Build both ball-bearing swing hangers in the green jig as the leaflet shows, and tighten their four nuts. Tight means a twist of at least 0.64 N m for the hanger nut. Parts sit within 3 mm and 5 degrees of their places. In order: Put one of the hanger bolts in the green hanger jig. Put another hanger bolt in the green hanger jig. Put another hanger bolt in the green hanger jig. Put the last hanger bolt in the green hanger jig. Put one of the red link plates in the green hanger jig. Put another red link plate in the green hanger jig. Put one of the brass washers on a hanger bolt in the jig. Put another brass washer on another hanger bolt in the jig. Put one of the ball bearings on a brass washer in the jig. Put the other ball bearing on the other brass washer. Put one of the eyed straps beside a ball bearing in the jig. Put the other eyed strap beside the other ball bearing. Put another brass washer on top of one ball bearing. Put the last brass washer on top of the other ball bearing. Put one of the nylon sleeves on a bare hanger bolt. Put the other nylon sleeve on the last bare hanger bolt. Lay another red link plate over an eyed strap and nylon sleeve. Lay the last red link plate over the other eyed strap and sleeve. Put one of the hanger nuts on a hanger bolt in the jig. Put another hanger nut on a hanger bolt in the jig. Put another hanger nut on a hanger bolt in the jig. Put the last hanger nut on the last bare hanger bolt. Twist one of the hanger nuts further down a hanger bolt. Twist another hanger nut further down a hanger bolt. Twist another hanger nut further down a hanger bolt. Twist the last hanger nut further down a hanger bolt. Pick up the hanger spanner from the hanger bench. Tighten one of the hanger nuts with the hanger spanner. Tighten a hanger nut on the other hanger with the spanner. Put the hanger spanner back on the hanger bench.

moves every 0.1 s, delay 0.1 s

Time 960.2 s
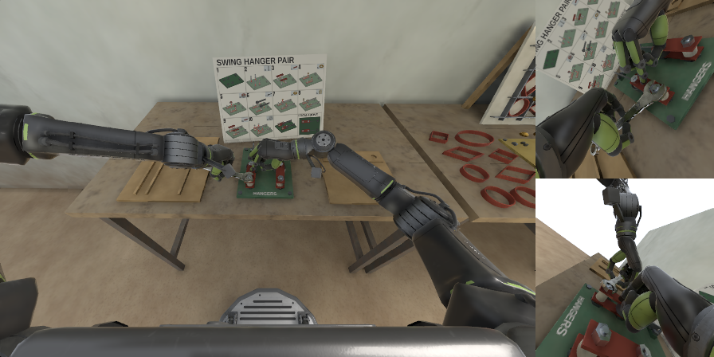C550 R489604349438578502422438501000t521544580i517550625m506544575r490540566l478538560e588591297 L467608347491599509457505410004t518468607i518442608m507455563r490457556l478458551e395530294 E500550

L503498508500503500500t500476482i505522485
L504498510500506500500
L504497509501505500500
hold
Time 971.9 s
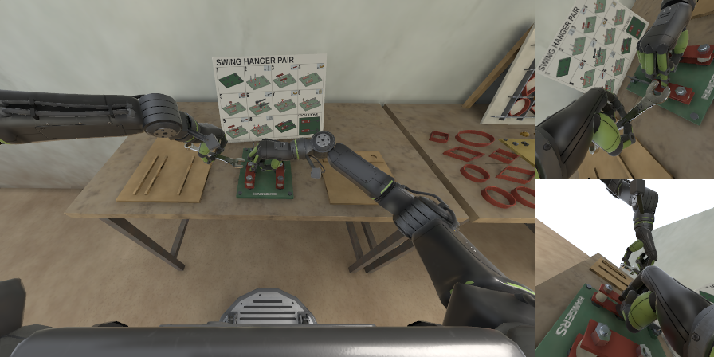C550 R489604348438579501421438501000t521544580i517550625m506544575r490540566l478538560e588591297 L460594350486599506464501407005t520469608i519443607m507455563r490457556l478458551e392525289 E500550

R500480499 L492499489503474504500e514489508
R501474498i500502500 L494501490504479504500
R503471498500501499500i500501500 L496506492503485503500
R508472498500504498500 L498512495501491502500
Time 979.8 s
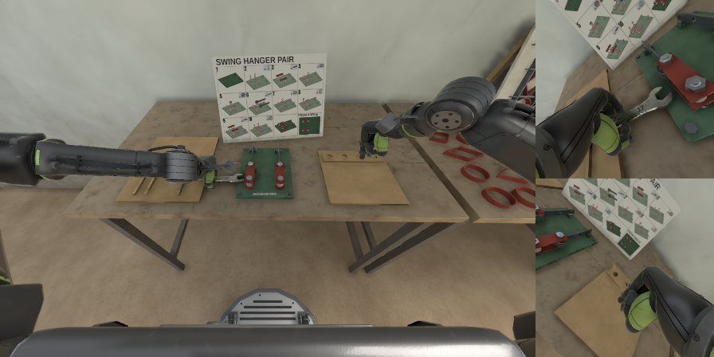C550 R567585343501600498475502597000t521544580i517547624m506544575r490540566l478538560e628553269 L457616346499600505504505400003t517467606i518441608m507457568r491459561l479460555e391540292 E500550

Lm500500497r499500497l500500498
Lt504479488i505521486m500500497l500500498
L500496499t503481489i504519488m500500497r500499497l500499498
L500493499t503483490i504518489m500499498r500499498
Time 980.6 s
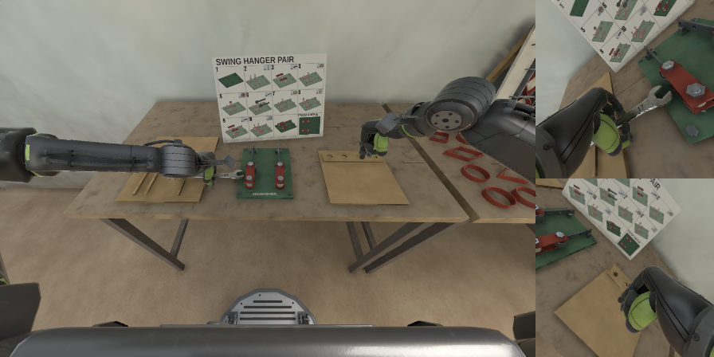C550 R567585343501600498475502597000t521544580i517547624m506544575r490540566l478538560e628553269 L457610346499600505504505400004t518467606i519441608m507455563r490458556l478458551e390537291 E500550

L499480499t502485492r499499499e499491496
L500482499e498491496
L500489499t502486492i503515491e500493498
Le499498499
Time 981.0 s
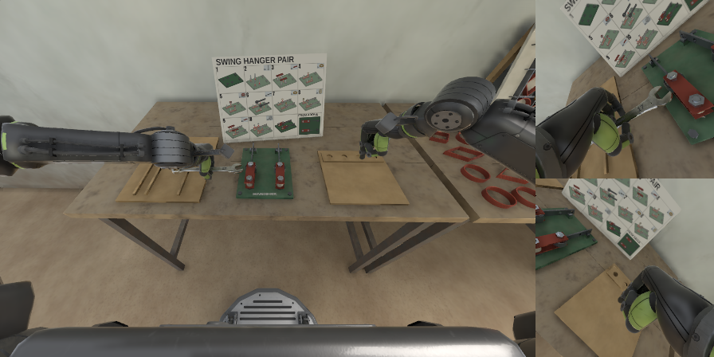C550 R567585343501600498475502597000t521544580i517547624m506544575r490540566l478538560e628553269 L457604346499600505504505400004t518467606i518441608m507455563r490457556l478458551e390533289 E500550

hold
hold
L499482499t502486493
L495468500500501500500
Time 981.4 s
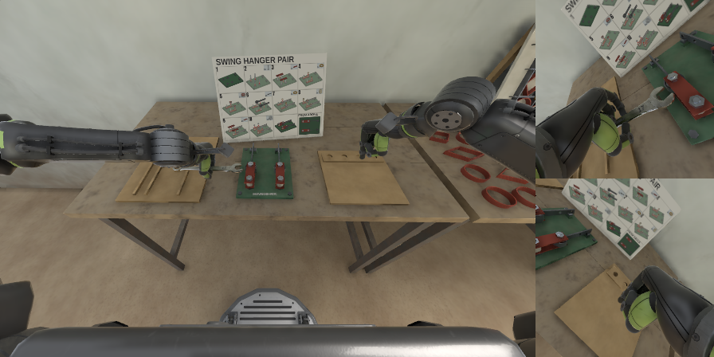C550 R567585343501600498475502597000t521544580i517547624m506544575r490540566l478538560e628553268 L457599346499600505504505400004t518467606i520441608m507455563r490457556l478458551e389532288 E500550

L480471501500508500500
L463484503500514500500e471503463
L454493504500517500500e470511459
L452497505500518500500e474516461
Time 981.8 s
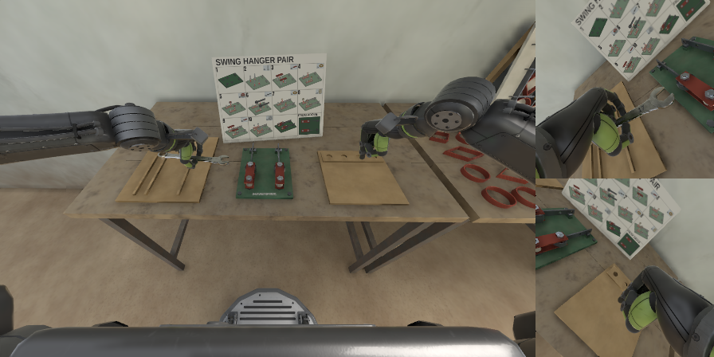C550 R567585343501600498475502597000t521544580i517547624m506544575r490540566l478538560e628553269 L443593347499600505487505401004t518467606i520441608m507455563r490457556l478458551e379533275 E500550

L452499505500518500500e479515464
L453499505500518501500
L453500505500518501500
L452501505500518501500
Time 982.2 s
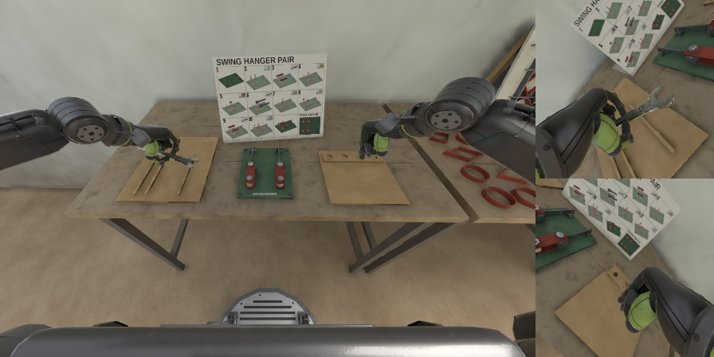C550 R568586343501600498475502597000t521544580i517547624m506544575r490540566l478538560e628553269 L423594350500600504461504408004t518467606i520441608m507455563r490457556l478458551e372540262 E500550

L452502504500518501500
L453503504499518501500
L453504505499519501500
L454504505500519501500
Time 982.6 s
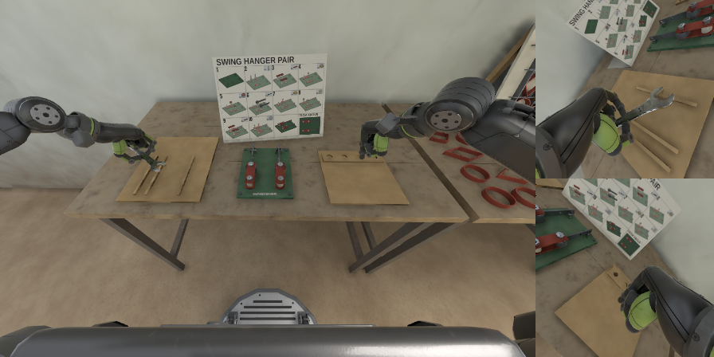C550 R568586343501600498475502597000t521544580i517547624m506544575r490540566l478538560e628553269 L401595353501600502438502422004t518467606i520441608m507455563r490457556l478458551e371543260 E500550

L454505505500518501500
L454506505499518501500e510501525
L457507504499517501500e513501532
L461506504500515500500e517503534
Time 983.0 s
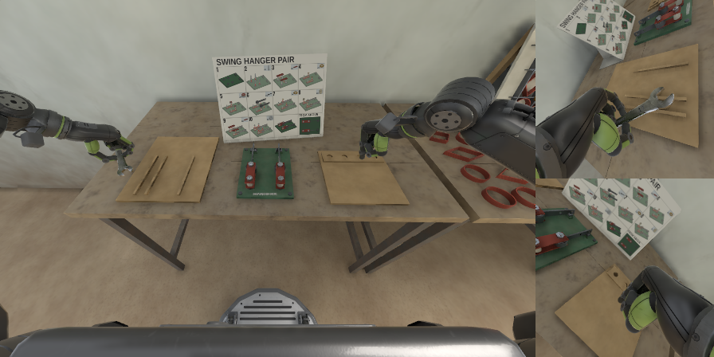C550 R568585343501600498475502597000t521544580i517547624m506544575r490540566l478538560e628553269 L382599355501600501419501441004t518467606i520441608m507455563r490457556l478458551e375544270 E500550

L471509503500511500500
L484512501500506501500
L493510500500503501500
L498503499
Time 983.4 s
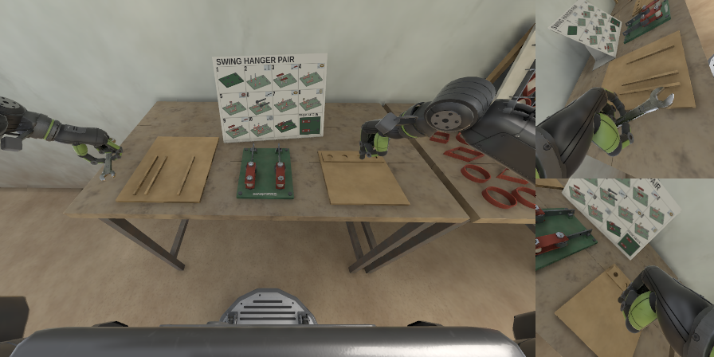C550 R568585343501600498475502597000t521544580i517547624m506544575r490540566l478538560e628553268 L373604356502600501413502451004t518467606i520441608m507455563r490457556l478458551e380548280 E500550

hold
hold
L501498499500500501500
hold
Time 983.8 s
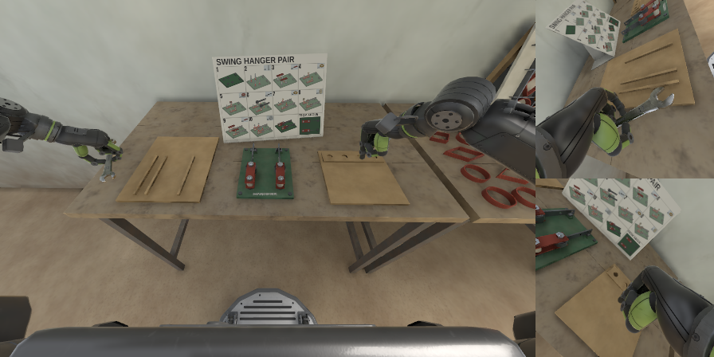C550 R568585343501600498475502597000t521544580i517547624m506544575r490540566l478538560e628553268 L373604356501600501413501451004t518467606i520441608m507455563r490457556l478458551e380548280 E500550

Lt503486493 B501501499
B504508492
L500499499 B510518480
B516529468
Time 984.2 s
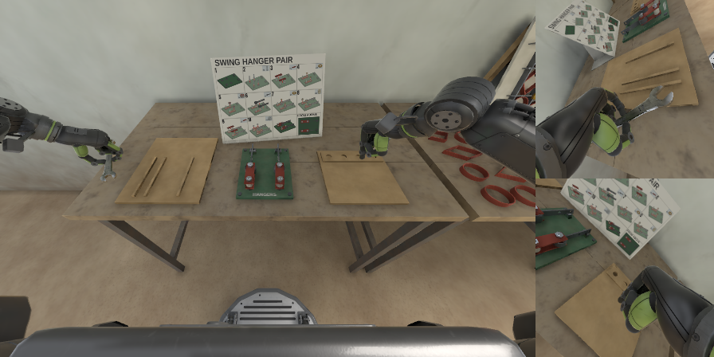C550 R567585343501600498475502597000t521544580i517547624m506544575r490540566l478538560e627553270 L373603357500600501413501451004t519467606i520441608m507455563r490457556l478458551e379548278 E500550

B521538458
B526546449
B530551442
B532554439
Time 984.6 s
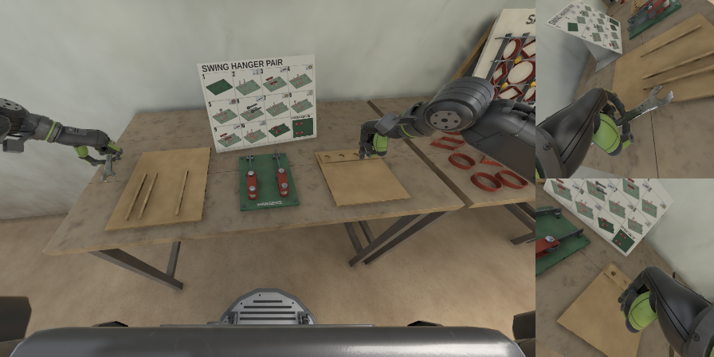C550 R567585343501600498475502597000t521544580i517547624m506544575r490540566l478538560e628553269 L373604356501600501413501451004t519467606i520441608m507455563r490457556l478458551e380548280 E500550

B532554439
B531554440
B528549444
B525543451
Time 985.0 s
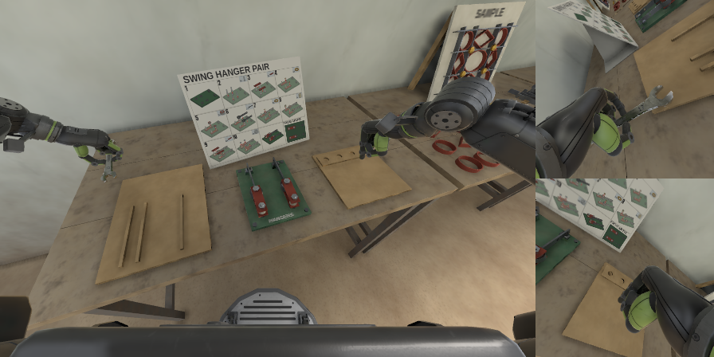C550 R568585343502600498475502597000t521544580i517547624m506544575r490540566l478538560e631553269 L374605356501600500413501451004t519467606i520441608m507455563r490457556l478458551e383548276 E500550

B520535460
B514525472
B508515484
hold
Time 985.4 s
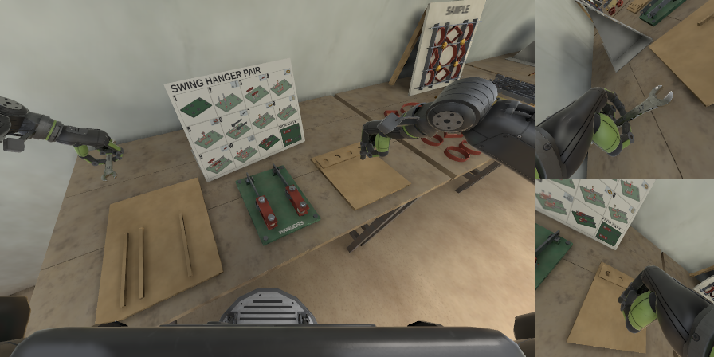C550 R568585342501600498475502597000t521544580i517547624m506544575r490540566l478538560e630553267 L374604356501600500413501451004t519467606i520441608m507455563r490457556l478458551e381547278 E500550

hold
hold
hold
hold
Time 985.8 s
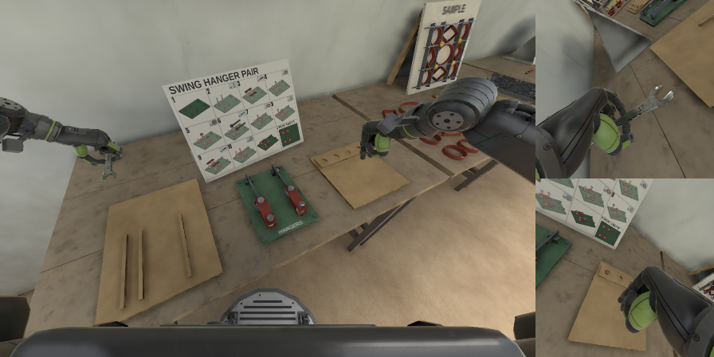C550 R567585343501600498475502597000t521544580i517547624m506544575r490540566l478538560e628553269 L373604356501600501413501451004t519467606i520441608m507455563r490457556l478458551e380548280 E500550

hold
hold
hold
hold
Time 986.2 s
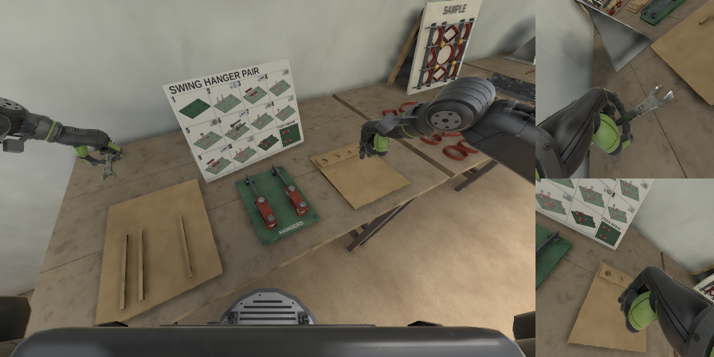C550 R568585343501600498475502597000t521544580i517547624m506544575r490540566l478538560e628553269 L373604356501600501413501451004t519467606i520441608m507455563r490457556l478458551e380548280 E500550

hold
L500509498
L499520498500499500500
L499524498
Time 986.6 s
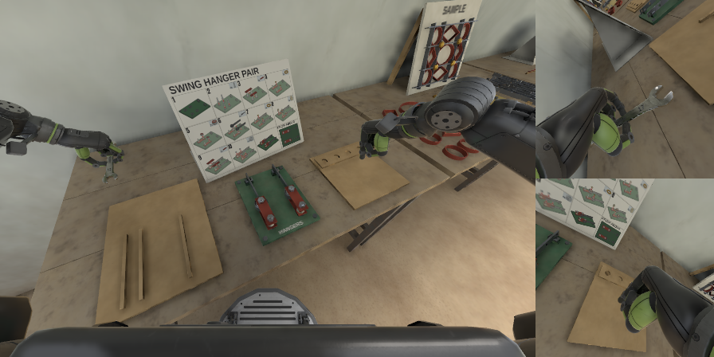C550 R568585343501600498475502597000t521544580i517547624m506544575r490540566l478538560e628553269 L373609356501600500413501450004t519467606i520441608m507455563r490457556l478458551e380550280 E500550

L499521498501499500500
L500515498
L500510498500499500500
L501507499t503486493i501516490
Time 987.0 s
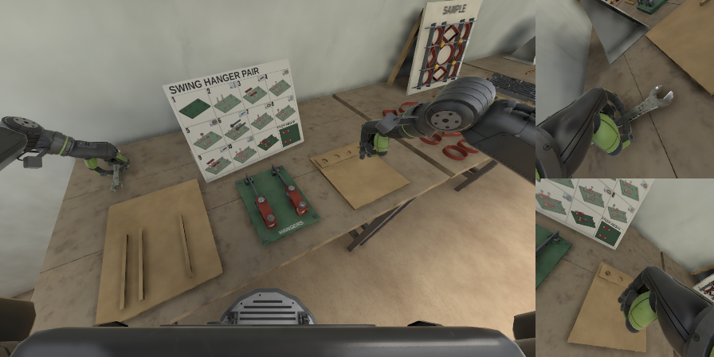C550 R568585343501600498475502597000t521544580i517547624m506544575r490540566l478538560e628553269 L372617355501600501414501449004t519467606i520441608m507455563r490457556l478458551e380554280 E500550

L501506499
L501502500
hold
L501498499
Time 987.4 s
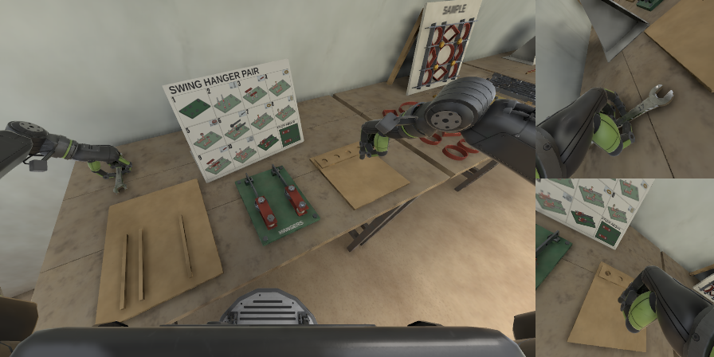C550 R568585343501600498475502597000t521544580i517547624m506544575r490540566l478538560e628553268 L372619355501600501414501449004t520467606i521441608m507455563r490457556l478458551e381555280 E500550

hold
hold
hold
L502498499
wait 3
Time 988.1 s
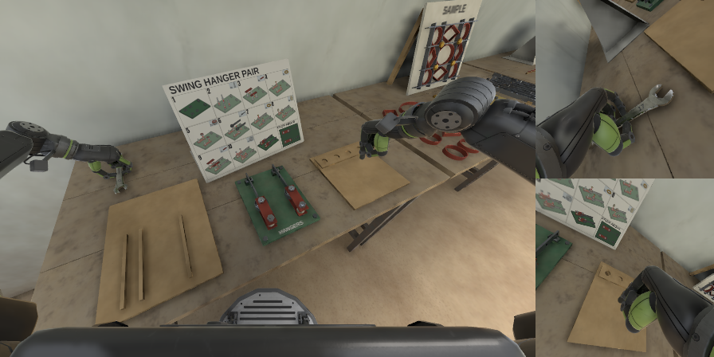C550 R568585343501600498475502597000t521544580i517547624m506544575r490540566l478538560e628553269 L373619355501600501414501449004t520467606i521441608m507455563r490457556l478458551e380555280 E500550

L501499499
hold
L501499499
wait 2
L501499499
L500500499
hold
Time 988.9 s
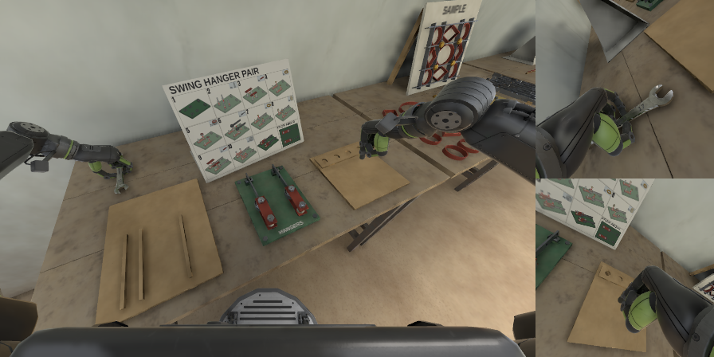C550 R568585343501600498475502597000t521544580i517547624m506544575r490540566l478538560e628553269 L373619355501600501414501449004t520467606i521441608m507455563r490457556l478458551e380555280 E500550

hold
L501499499
Lt501490496i500513492
Lt501496499i500505498
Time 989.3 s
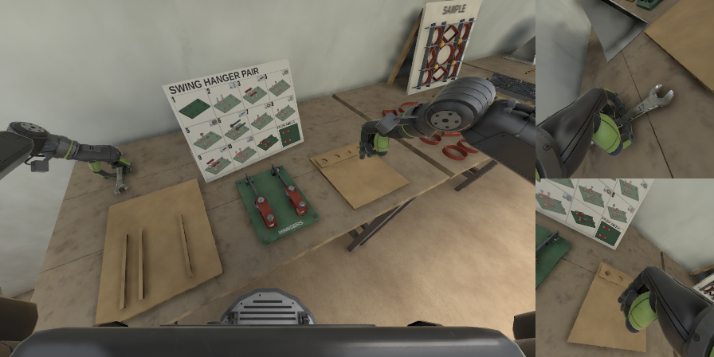C550 R568585343501600498475502597000t521544580i517547624m506544575r490540566l478538560e628553269 L373619355501600501414501449004t520467606i521441608m507455563r490457556l478458551e380555280 E500550

L500498499t500501500i500499500
Lt500503500i501497500
Lt500505500i501496500
L501499499t498510500i498490499m500501505r500500503l501502502
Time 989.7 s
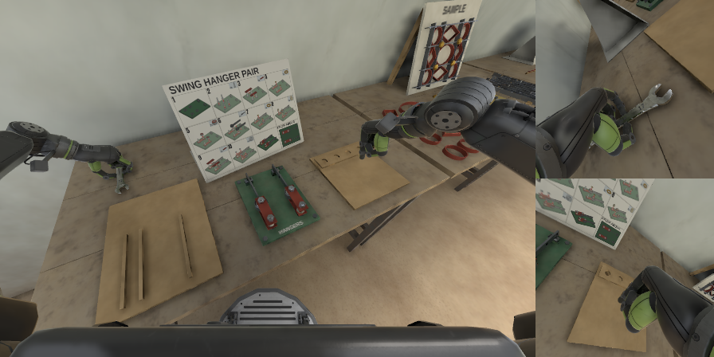C550 R568585343501600498475502597000t521544580i517547624m506544575r490540566l478538560e628553269 L373619355501600501414501449010t520472607i521437608m507455563r490457556l478458551e380555280 E500550

Lm500502507r500501503l501503503
Lt497506501i497494500m500502508r500502507l501502506
L500497499t498502500i498499500m499500506r500501503l500501505
L500488499i498501500m499499505r500500502
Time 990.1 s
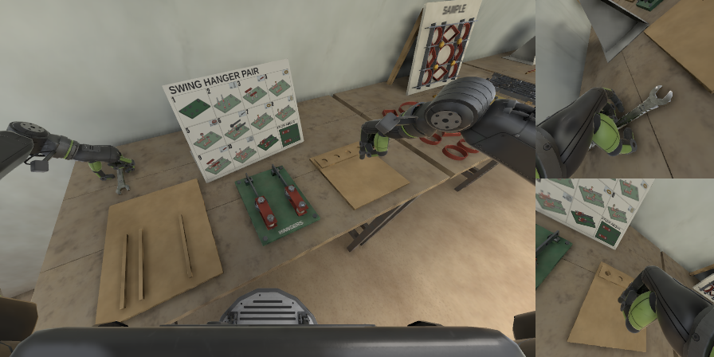C550 R568585343501600498475502597000t521544580i517547624m506544575r490540566l478538560e628553269 L373618355501600500414501449020t517478607i518430608m506457572r490459562l479461557e380555280 E500550

L501477497t500498500r500500502l500500502
L501469489t500497500r500499503
L500466480r500500502l501500502
L500462471r500500502
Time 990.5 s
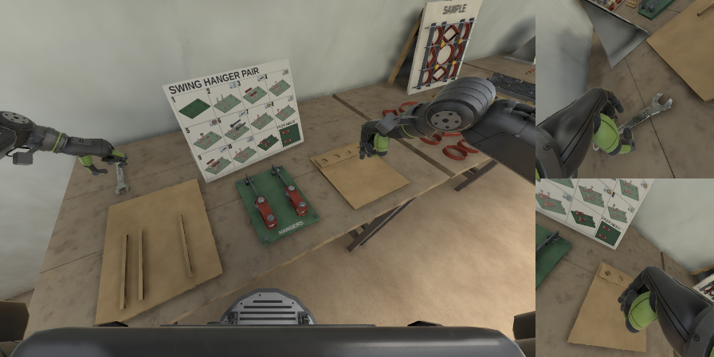C550 R568585343501600498475502597000t521544580i517547624m506544575r490540566l478538560e628553268 L372607351501600501414501449018t517476607i517430608m506456574r490458564l478461558e376549272 E500550

L501460467
L501464470
L501472476r500501501
L501485487
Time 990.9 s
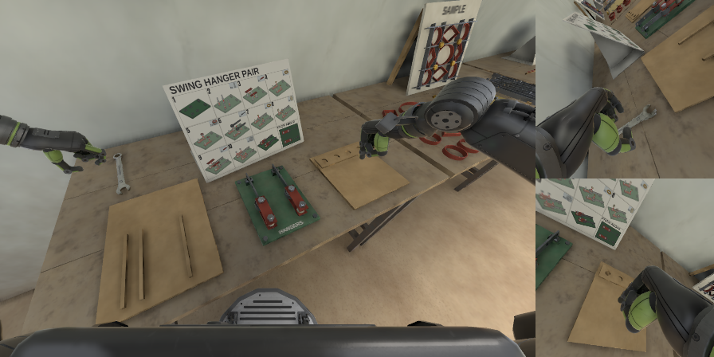C550 R568585343501600498475502597000t521544580i517547624m506544575r490540566l478538560e628553269 L372592339501600501414501449017t517475607i517430608m506456574r490459565l479461559e370547258 E500550

L501494495
hold
hold
hold
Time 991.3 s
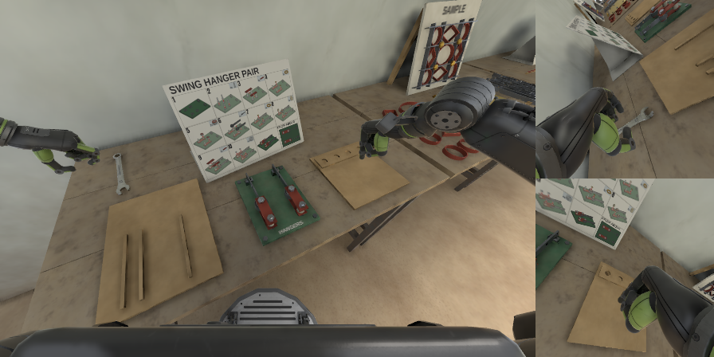C550 R568585343501600498475502597000t521544580i517547624m506544575r490540566l478538560e628553269 L373591338501600501414501449017t517475607i517430608m506456574r490460566l479461559e370546256 E500550

hold
hold
hold
hold
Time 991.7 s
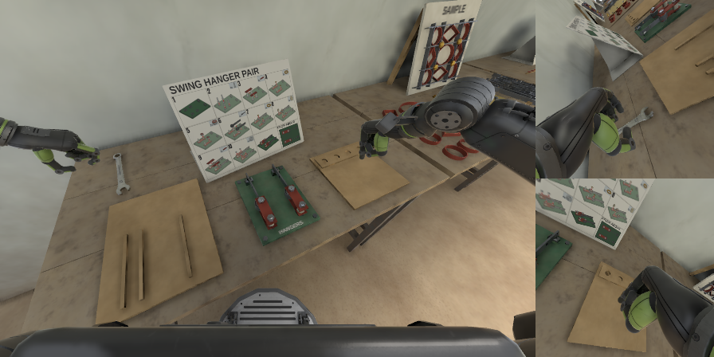C550 R568585343501600498475502597000t521544580i517547624m506544575r490540566l478538560e628553269 L373591338501600501414501449017t517475607i517430608m506456574r490460566l479461559e370546257 E500550

hold
hold
hold
hold
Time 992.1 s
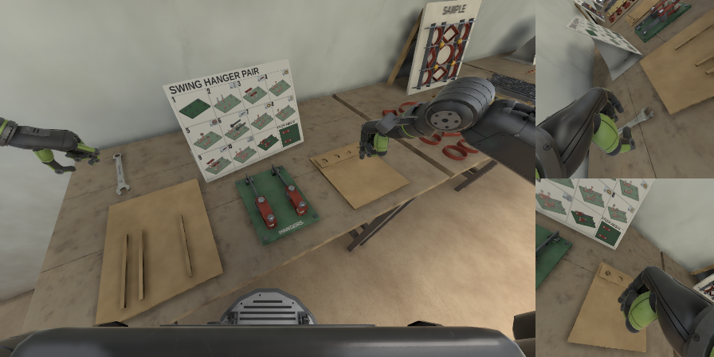C550 R568585343501600498475502597000t521544580i517547624m506544575r490540566l478538560e628553269 L373592338501600501414501449017t517475607i517430608m506456574r490460566l479461559e370546257 E500550

done
